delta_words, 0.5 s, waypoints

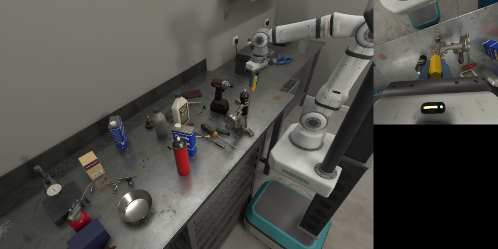R 288 542 938, -5 100 2, -81 -3 -59, 25. Base. Camera 853, -6 64 77, 100 10 0

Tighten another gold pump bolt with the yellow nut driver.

R left 2 up 1 tipnear 3 cw 70 tipleft 1 close 10
